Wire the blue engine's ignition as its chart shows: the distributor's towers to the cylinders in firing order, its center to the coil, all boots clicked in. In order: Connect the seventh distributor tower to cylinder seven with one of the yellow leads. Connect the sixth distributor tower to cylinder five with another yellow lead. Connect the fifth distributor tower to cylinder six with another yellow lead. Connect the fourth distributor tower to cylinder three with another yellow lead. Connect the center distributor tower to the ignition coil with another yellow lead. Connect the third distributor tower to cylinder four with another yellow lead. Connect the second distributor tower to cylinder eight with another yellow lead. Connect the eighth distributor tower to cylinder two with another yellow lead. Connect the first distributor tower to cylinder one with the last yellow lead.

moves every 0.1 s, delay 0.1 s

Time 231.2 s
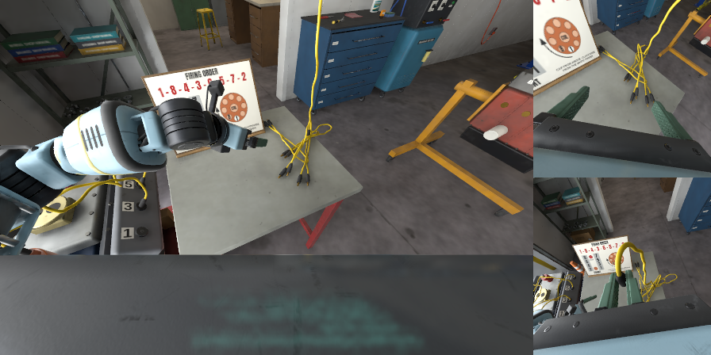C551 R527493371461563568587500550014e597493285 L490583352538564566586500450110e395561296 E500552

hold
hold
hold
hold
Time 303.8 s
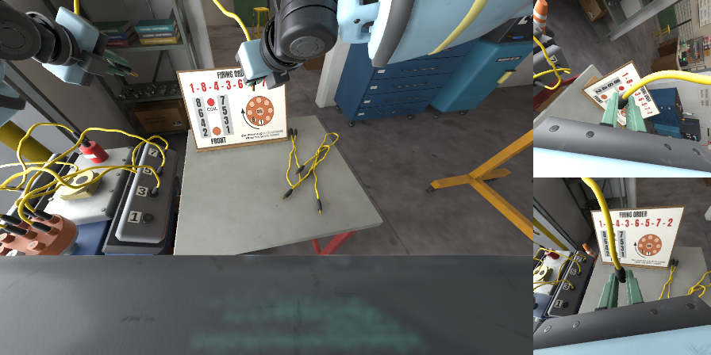C551 R495547358462563568587498550015e587499294 L416546372507557582563434541014e371552274 E500552

hold
hold
hold
hold
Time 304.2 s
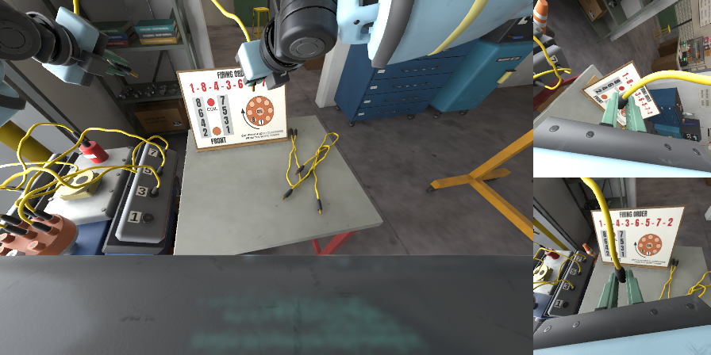C551 R495547358462563568587498550015e587499294 L416546372507557582563434541014e371552274 E500552

hold
hold
hold
hold
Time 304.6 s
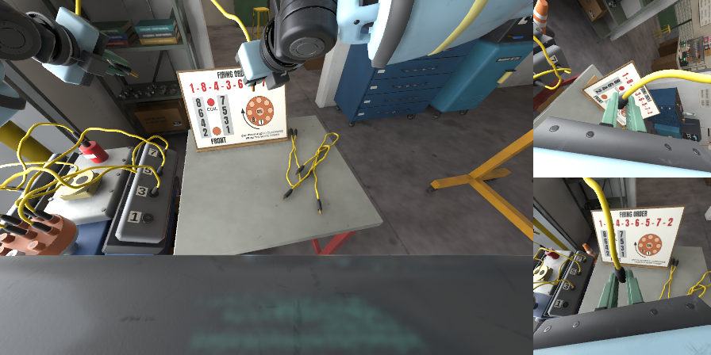C551 R495547358462563568587498550015e587499294 L416546372507557582563434541014e371552274 E500552

hold
hold
hold
hold
hold
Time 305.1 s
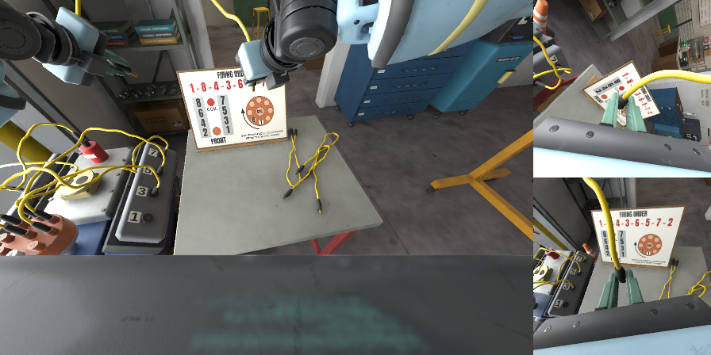C551 R495547358462563568587498550015e587499294 L416546372507557582563434541014e371552274 E500552

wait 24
B499501500
B498503500
B498506499
B497508499
B496510499
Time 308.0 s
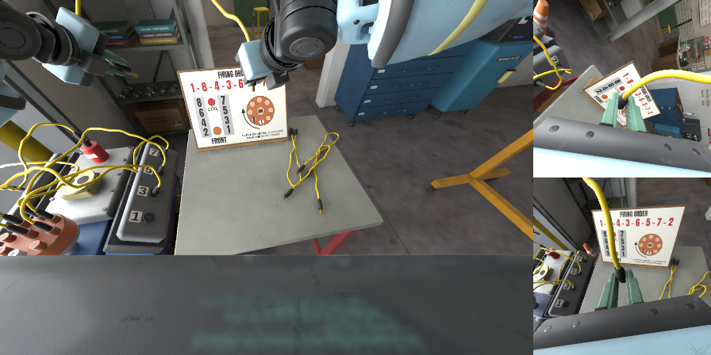C551 R495547358462563568587498550015e586499294 L416546372507557582563434541014e371552274 E500552

B495511499
B494513498
B493515498
B493517498
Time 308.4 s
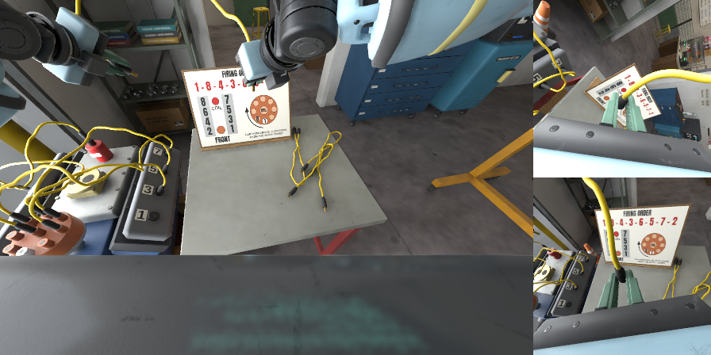C551 R495547358462563568587498550015e586499294 L416546372507557582563434541014e371552274 E500552

B492519498
B491521498
R500500500 B490523498
B489524497
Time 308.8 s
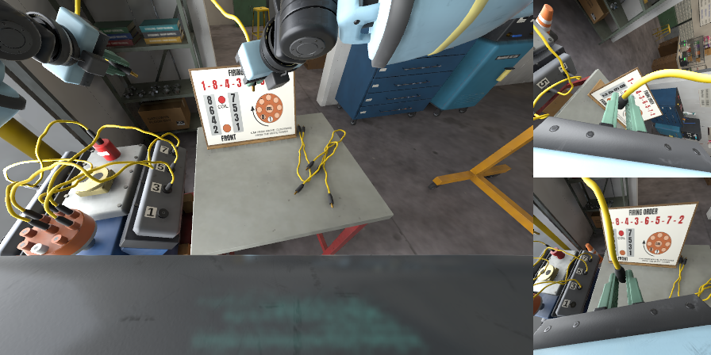C551 R495547358462563568587498550014e587499293 L416546372507557582563434541014e371552274 E500552

B489526497
L500500500 B488527497
B488529497
B487530497
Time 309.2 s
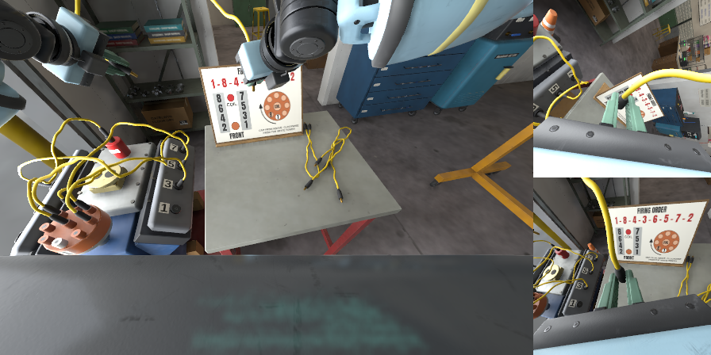C551 R495547358462563568587498550014e587499294 L416546372507557582563434541014e371552274 E500552

B486531497
B486533496
B485534496
B485535496
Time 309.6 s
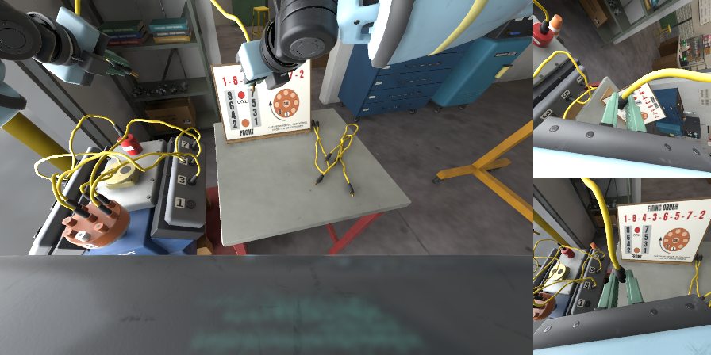C551 R495547358462563568587498550014e587499294 L416546372507557582563434541014e371552274 E500552

B484536496
B484537496
B484538496
B483539496
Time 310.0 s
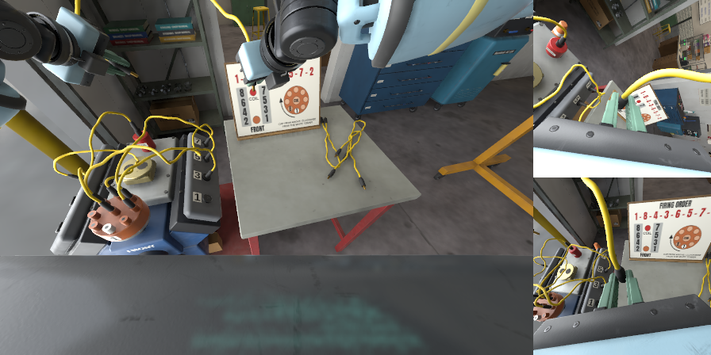C551 R495547358462563568587498550014e587499294 L416546372507557582563434541014e371552274 E500552

B483539495
B483540495
B483541496
B482541496
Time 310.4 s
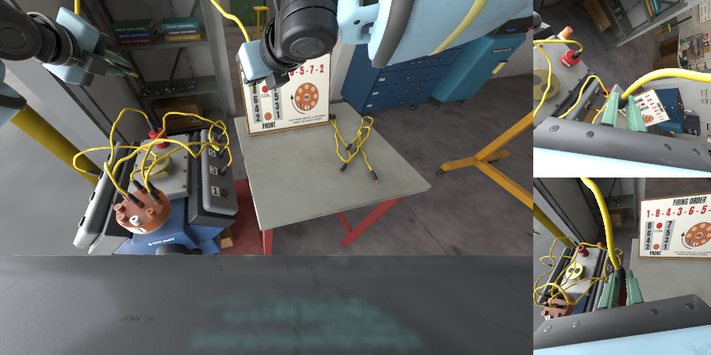C551 R495547358462563568587498550014e587499294 L416546372507557582563434541014e371552274 E500552

B482541496
B482541495
B482541495
B482541495
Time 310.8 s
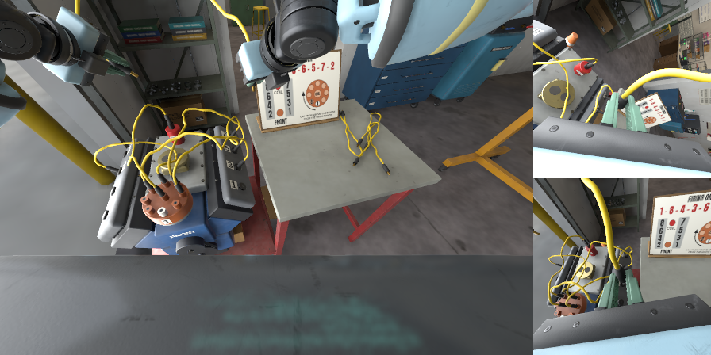C551 R495547358462563568587498550014e587499294 L416546372507557582563434541014e371552274 E500552

B482541496
B483541496
B483540496
B483540495
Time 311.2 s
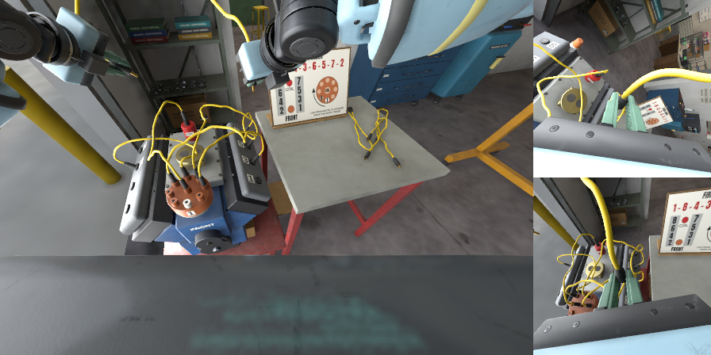C551 R495547358462563568587498550014e587499294 L416546372507557582563434541014e371552274 E500552

B483539495
B483539496
B483538496
B484537496
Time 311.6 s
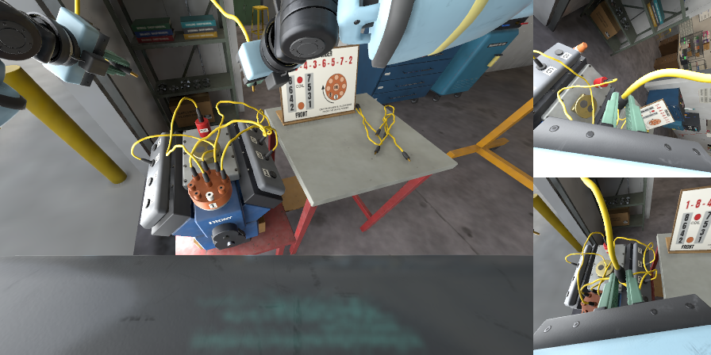C551 R495547358462563568587498550014e587499294 L416546372507557582563434541014e371552274 E500552

B484536496
B485535496
B485534496
B486533496
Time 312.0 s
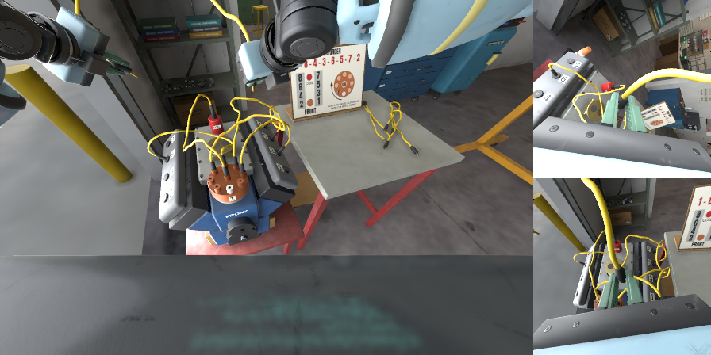C551 R495547358462563568587498550014e587499294 L416546372507557582563434541014e371552274 E500552

B486532497
B487531497
B487529497
B488527497
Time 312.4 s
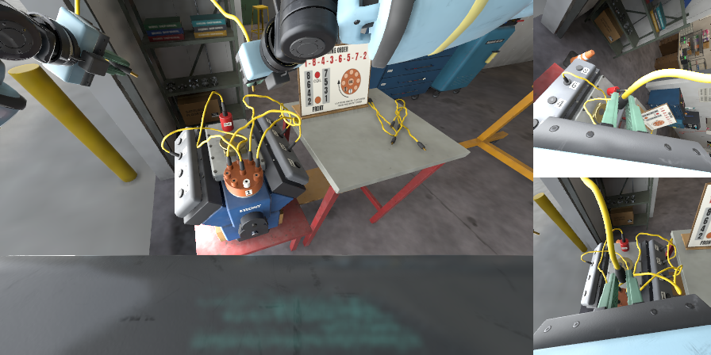C551 R495547358462563568587498550014e587499294 L416546372507557582563434541014e371552274 E500552

B489526497
B489525497
B490523497
B491521498
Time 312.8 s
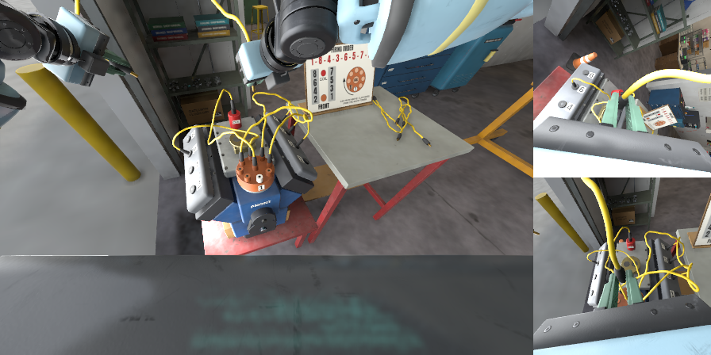C551 R495547358462563568587498550014e587499294 L416546372507557582563434541014e371552274 E500552

B492519498
B492518498
B493516498
B494514498
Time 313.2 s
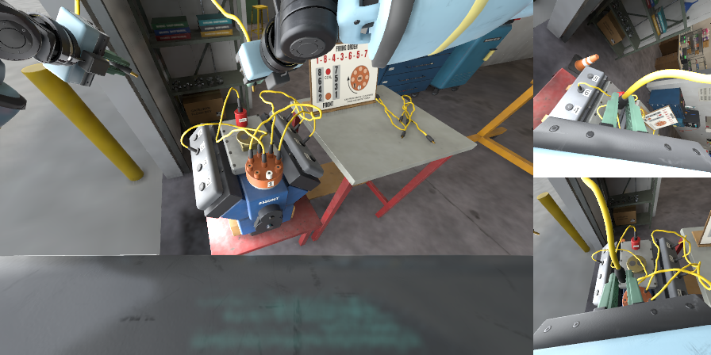C551 R495547358462563568587498550014e587499294 L416546372507557582563434541014e371552274 E500552

B495511499
B496510499
B497508499
B497506499
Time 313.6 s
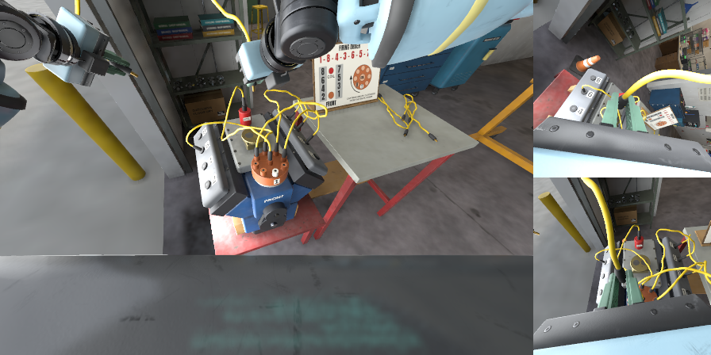C551 R495547358462563568587498550014e587499294 L416546372507557582563434541014e371552274 E500552

B498504500
hold
hold
hold
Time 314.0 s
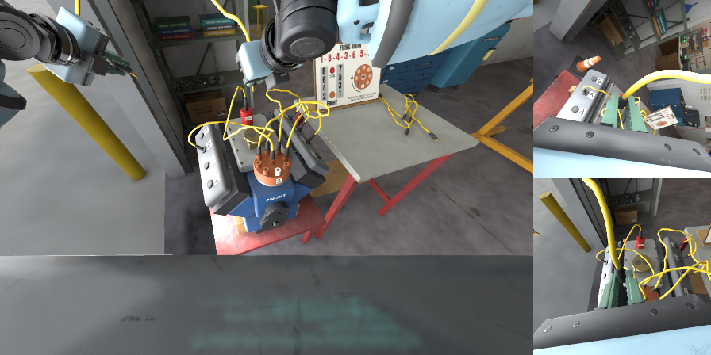C551 R495547358462563568587498550014e587499294 L416546372507557582563434541014e371552274 E500552

R500505500 L501508500
R500510499 L500519500
R500520500 L501535501
R501528501 L501547502
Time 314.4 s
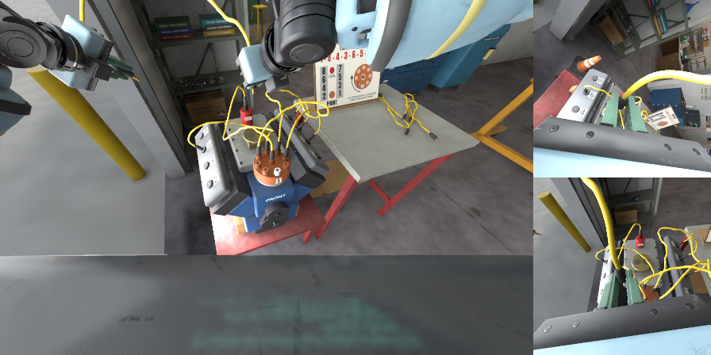C551 R495549358462563568587498550014e587500294 L416550372507557582563434541014e370554273 E500552

R501537501500501500500e498516510 L502555503
R502540500e498519511 L503556503
R501542500e498522512 L502557502500501500500
R502545500e497526513 L502559501
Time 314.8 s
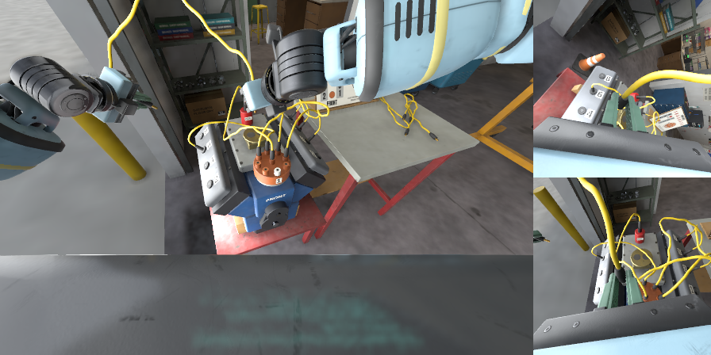C551 R495563358463563568587498549014e586507299 L417572373507557582563434541014e369562269 E500552

R501542500500501501500e497527512 L502558502
R502541500e497528511 L503558502
R501540499e498528510 L503560502
R501536499e498526508 L503557502
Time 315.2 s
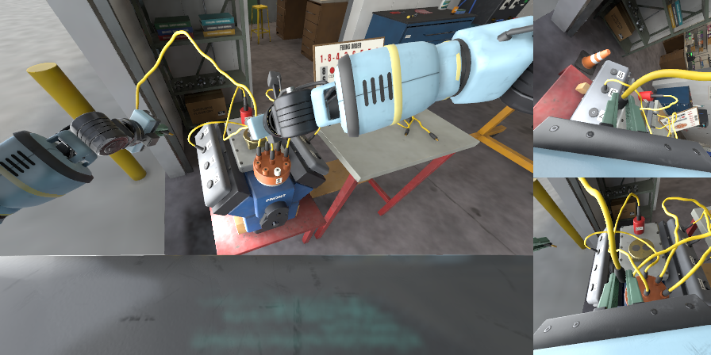C551 R496582358463563568588499548014e586518304 L418598374507557581564434541014e370570266 E500552

R501532500e498523506 L504553503
R501528500e497521505 L507547504500501499500
R500526500e497520505 L513540505
R500525500e497519504 L517532505500500500500
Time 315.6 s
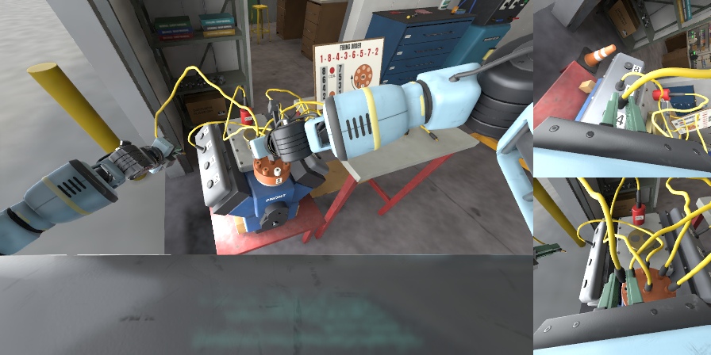C551 R496596358463563568587499548014e585528307 L420621375508557581563434540014e375580266 E500552

R501522500 L519525506
R501517500 L518521506
R500514499 L514518505
R500508499 L509510503
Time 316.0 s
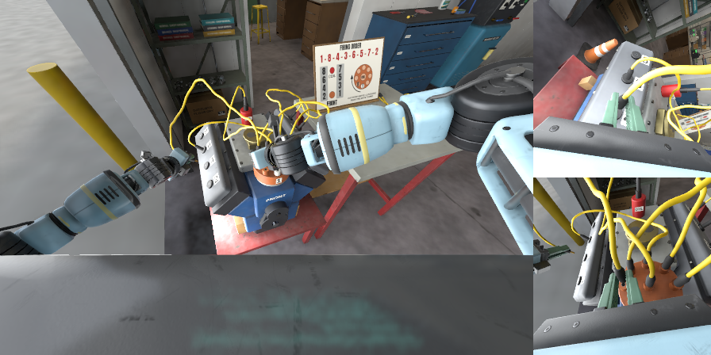C551 R496606358463563568587499548014e584536308 L428633378508557581564434540014e382589269 E500552

R500503500 L504504501
L501502500
hold
hold
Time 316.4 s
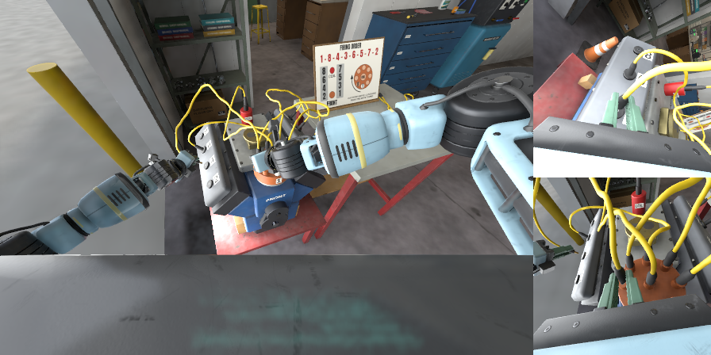C551 R496608358463563568587499549014e584538308 L430636379508557582564434540014e385591270 E500552

hold
hold
hold
hold
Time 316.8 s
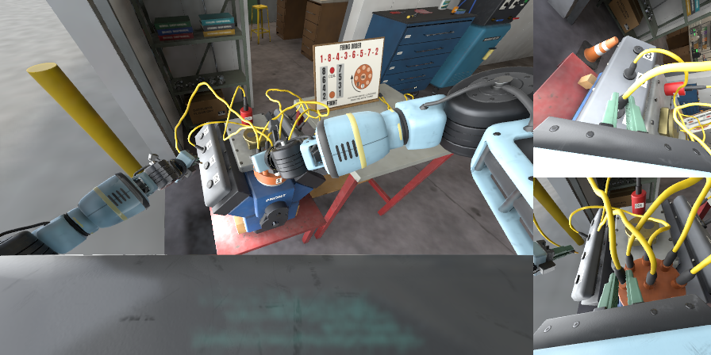C551 R496608358463563568587500548014e584538308 L431636379508557581564434540014e385591270 E500552

hold
hold
hold
hold
hold
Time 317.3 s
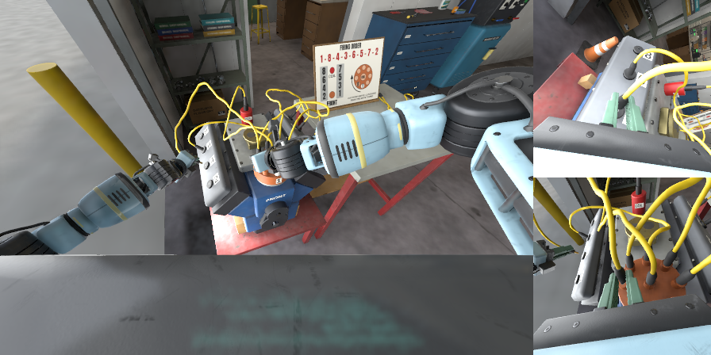C551 R496608358463563568587500548014e584538308 L431636379508557581564434540014e385591270 E500552

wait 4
R498501500 L503504501499500500500
R497503500 L507509502498501501500
R498504500 L507508502
R499504500 L504505501
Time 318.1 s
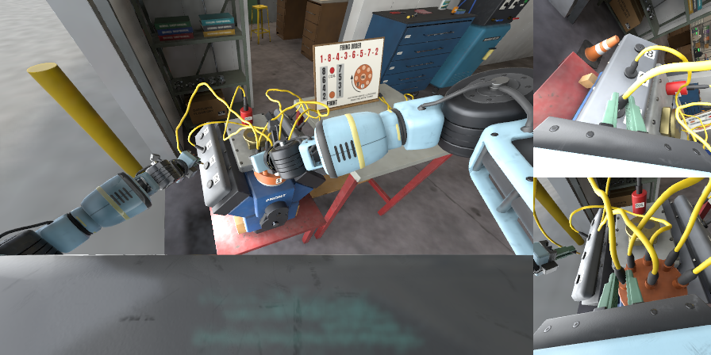C551 R495609358463563568587500548014e583538308 L432638379509559581564435541014e386591271 E500552

R500505500 L503504501
R500506500 L503504501
R500506500 L504504501e502500503
R501506500 L504504501
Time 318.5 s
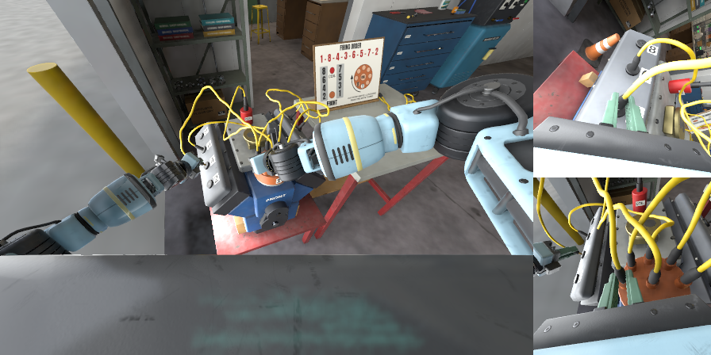C551 R495610358462563568587500549014e583540309 L433640380509559580565435540014e388593272 E500552

R501505500 L503504502
hold
hold
hold
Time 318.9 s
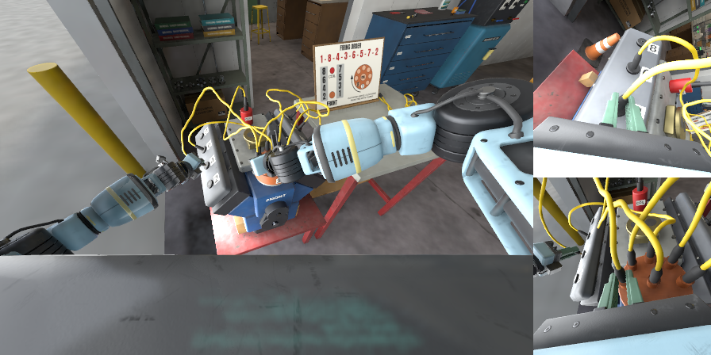C551 R495611358462562568587500549014e583541309 L434641380508559580565435541014e389593272 E500552

R501506500 L503503502
R502510500e497503501 L505505502
R502511500 L506507503
R501512500 L507509503
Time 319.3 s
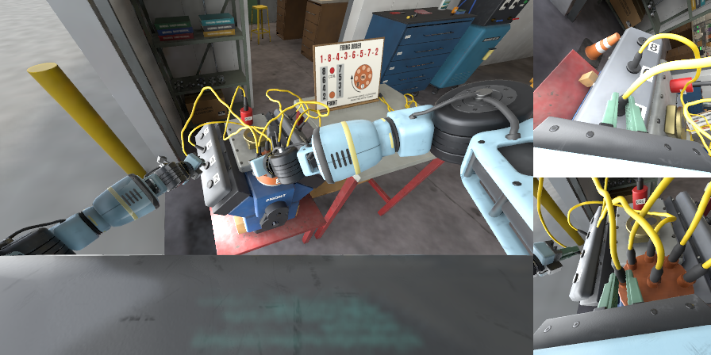C551 R495612358462562569587500549014e583542309 L435641380508559581565435541014e389593273 E500552

R501515501 L509511504
R501516501 L510512504
R501513501
L508510503
